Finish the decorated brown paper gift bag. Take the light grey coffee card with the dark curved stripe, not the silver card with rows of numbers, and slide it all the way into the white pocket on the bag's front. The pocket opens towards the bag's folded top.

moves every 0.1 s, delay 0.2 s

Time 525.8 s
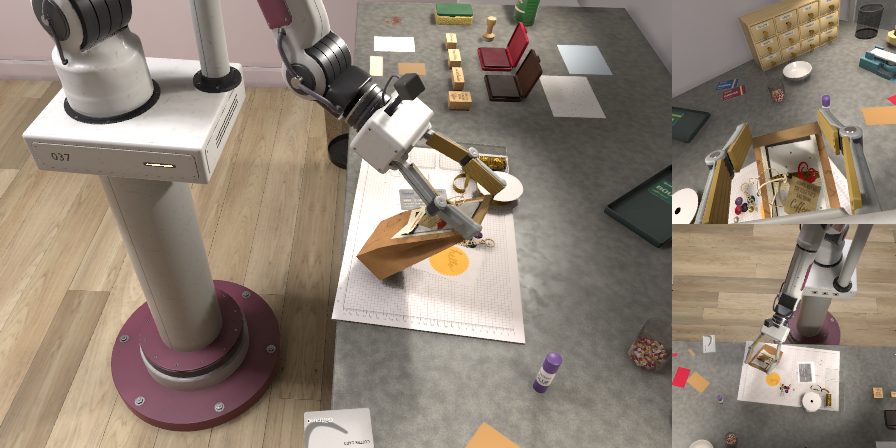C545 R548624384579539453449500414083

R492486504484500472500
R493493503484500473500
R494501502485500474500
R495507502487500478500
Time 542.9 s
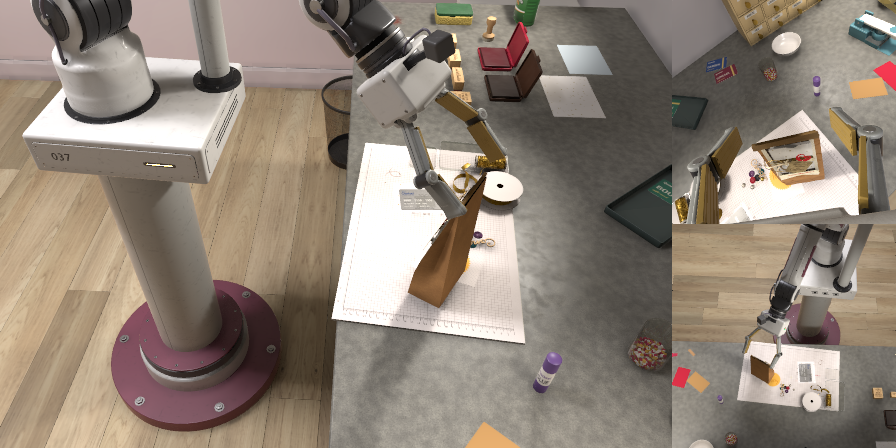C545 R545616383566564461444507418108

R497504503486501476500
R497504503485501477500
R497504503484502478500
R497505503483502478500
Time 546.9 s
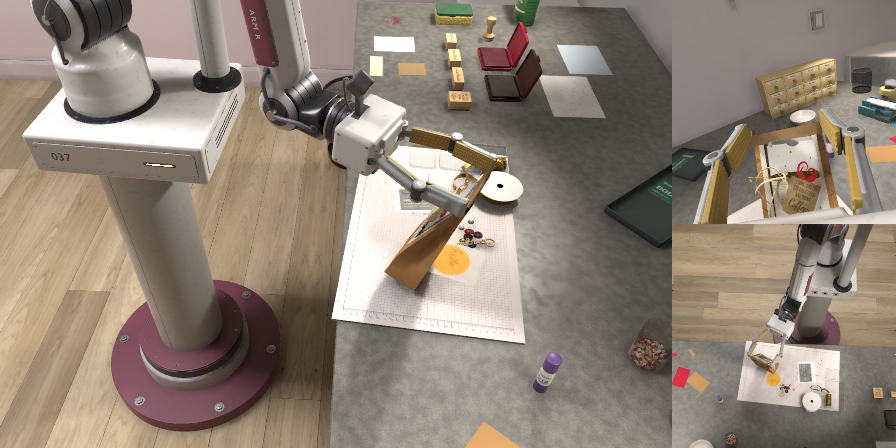C545 R545619385584517448447500415086

R508520494513499523500
R509524494513499523500
R510526494513500523500
R510529494513500523500
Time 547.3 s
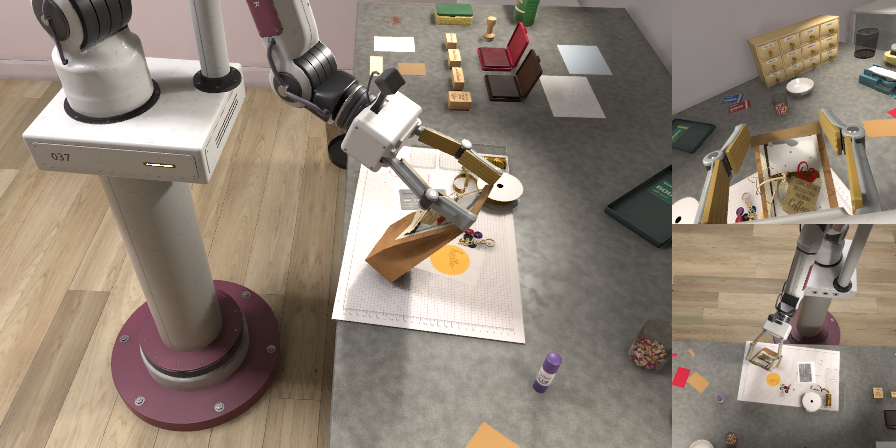C545 R548625384578542454449500414086

R510531495513500523500
R510534495513500523500
R509536494513500523500
R509537495513499522500
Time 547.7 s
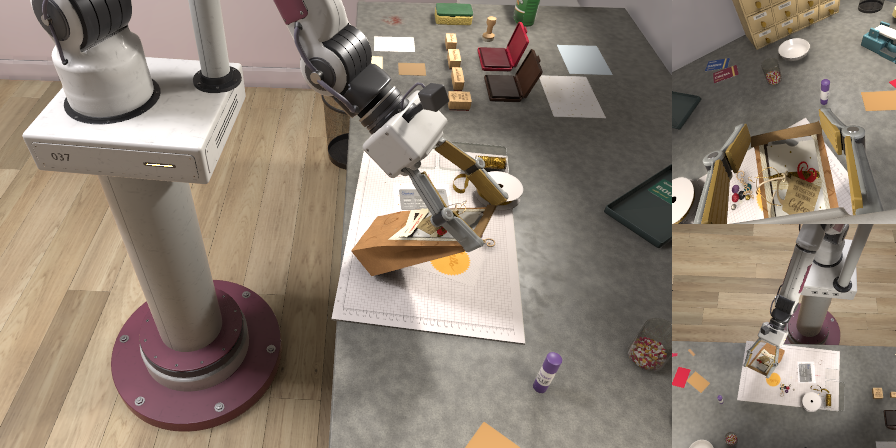C545 R551633382566565461449500414086

R509537496512496522500
R509534499510492520500
R508530501508486517500
R508526504507482514500
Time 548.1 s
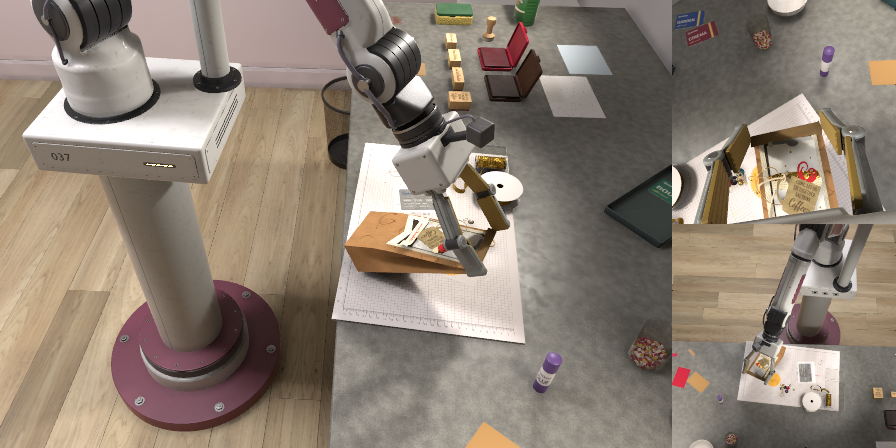C545 R554644380549583472451500413086

R507523505506479513500
R508522507505478512500
R507521507504477512500
R507523506503478512500
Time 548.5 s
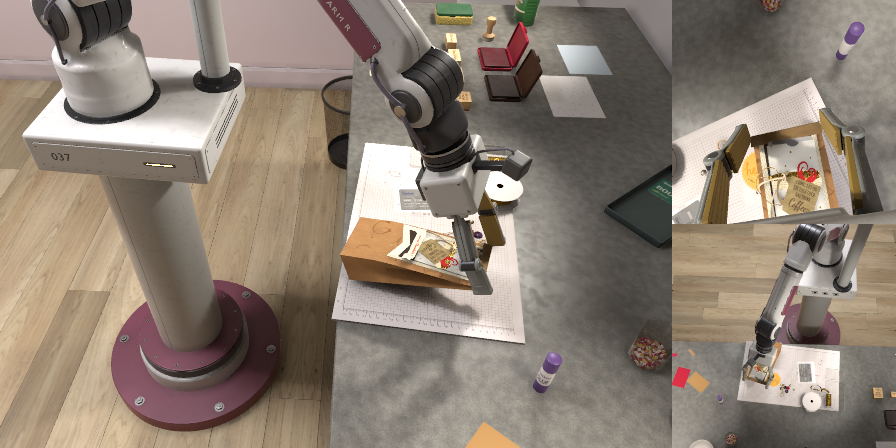C545 R556652381539591486467500406086

R507525506502479513500
R506529504501484513500
R504530503501489512500
R502526502500494509500
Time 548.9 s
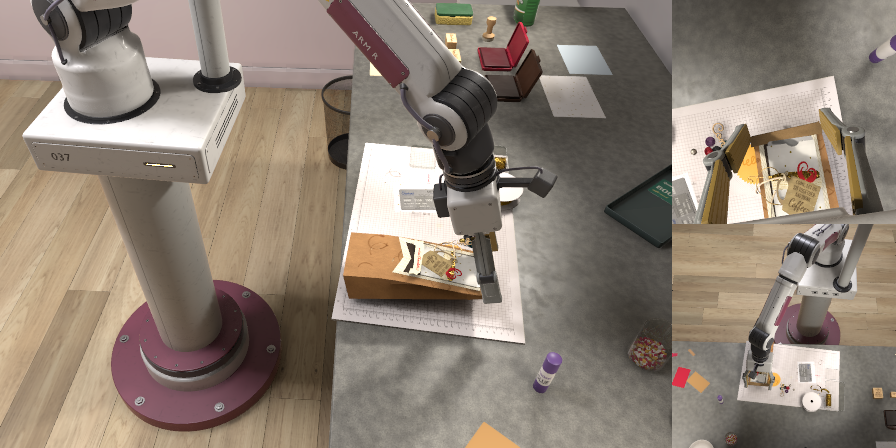C545 R558659383528596497490500401086

R501519501500497506500
R501512501
hold
hold
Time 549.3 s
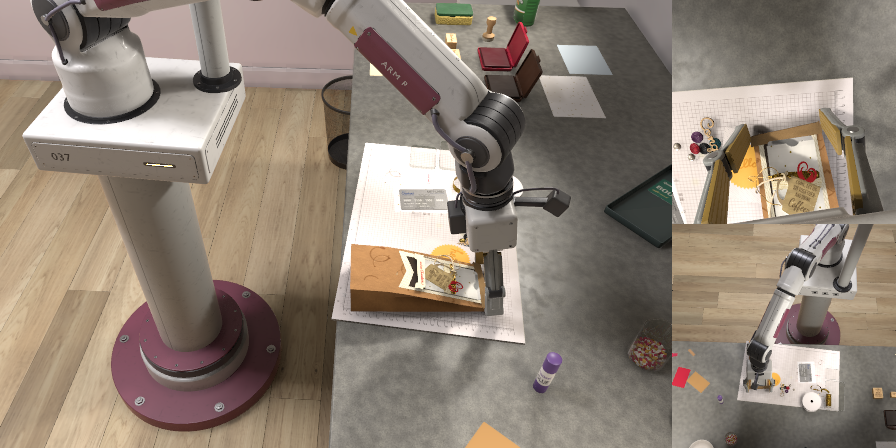C545 R559667383519598500497500400086

hold
hold
R500501500500500501521
hold
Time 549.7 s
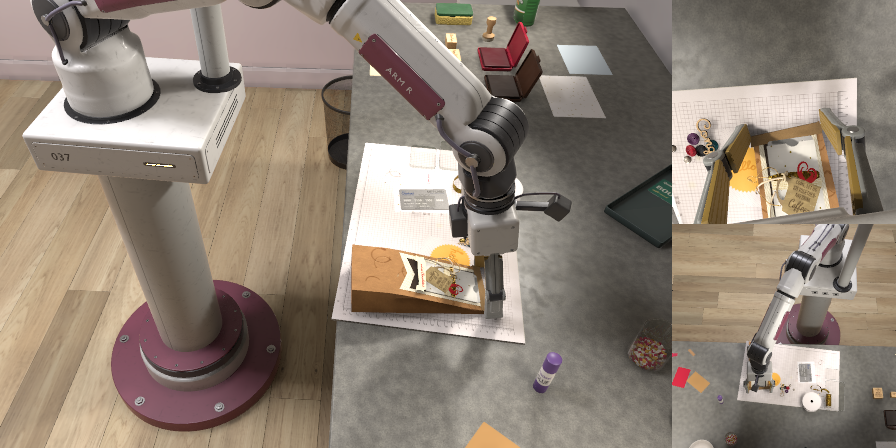C545 R559668384518598500497500400086

hold
hold
hold
hold
